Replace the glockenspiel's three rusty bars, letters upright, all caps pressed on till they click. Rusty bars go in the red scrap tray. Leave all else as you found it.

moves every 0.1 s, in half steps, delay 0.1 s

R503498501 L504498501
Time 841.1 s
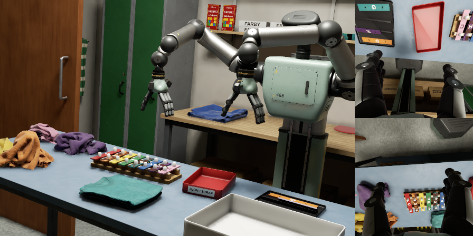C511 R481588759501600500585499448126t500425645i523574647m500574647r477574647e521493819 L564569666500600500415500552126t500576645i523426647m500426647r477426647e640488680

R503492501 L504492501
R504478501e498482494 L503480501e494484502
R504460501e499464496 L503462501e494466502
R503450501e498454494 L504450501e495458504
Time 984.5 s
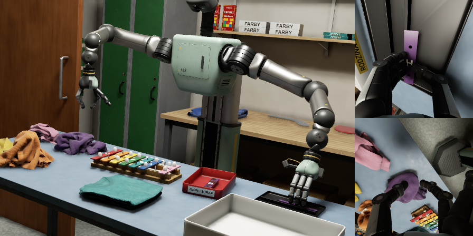C511 R396594792500600500592500539024t500478645i523602629m500520647r477602629e404507862 L617633624474588460548547574009t500503641i523477650m500477650r477477650e648549724

hold
L501490502
L501482502502500499500
L500480500509500495500e494486475
L497480499518500490500e485476455
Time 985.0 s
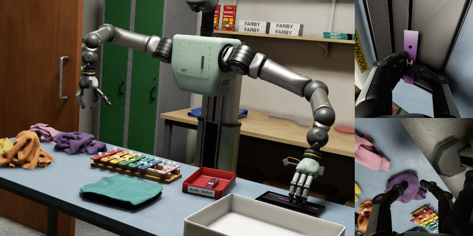C511 R396594792500600500592500539024t500478645i523602629m500520647r477602629e404507862 L617631624476590463549544575009t500503641i523477650m500477650r477477650e648548722

L497478497521500489500e479460437
L499478496523500486500
L500478500523500486500
L500480500520500489500e471446444
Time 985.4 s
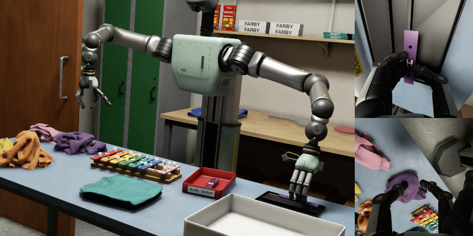C511 R396594791500600500592500539024t500478645i523602629m500520647r477602629e404507862 L617627623485596478552527581009t500503641i523477650m500477650r477477650e643538709

L501488502511500494500
hold
hold
hold
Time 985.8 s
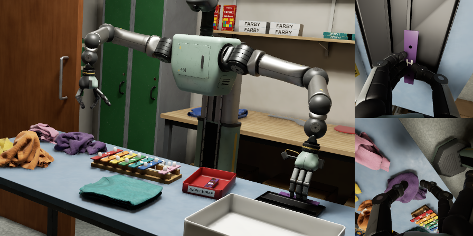C511 R396594792500600500592500539024t500478645i523602629m500520647r477602629e404507862 L617626623487598483553521582009t500503641i523477650m500477650r477477650e641534705

hold
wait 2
L497498503
hold
hold
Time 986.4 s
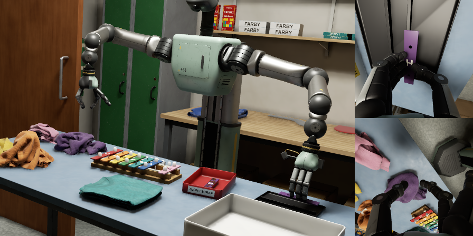C511 R396594792500600500592500539024t500478645i523602629m500520647r477602629e404507862 L616626623487598483553522582009t500503641i523477650m500477650r477477650e641534705

hold
L497472505500504500500
L488446508500508500500e506484504
L456442521500520500500e507472502
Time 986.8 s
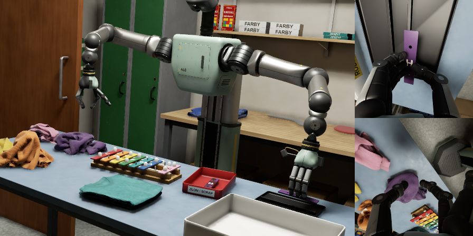C511 R396594791500600500592500539024t500478645i523602629m500520647r477602629e404507862 L616622623487598483554522581009t500503641i523477650m500477650r477477650e641534705

L422454537500532500500e504476499
L400474547500538500500e499490496
L390488550499538503500e495492491
L391498552501536502500e489492487
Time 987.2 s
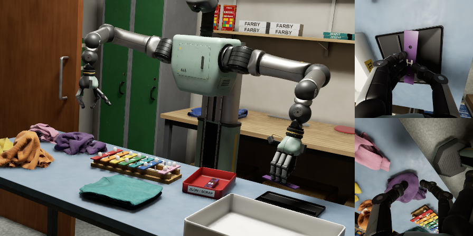C511 R396594792500600500592500539024t500478645i523602629m500520647r477602629e404507863 L598615631483598486572522566009t500503641i523477650m500477650r477477650e642530706

L390498550501536502500e482490477
L392496549501536502500e475488468
L393496551501538502500e471484463
L392496549499538503500
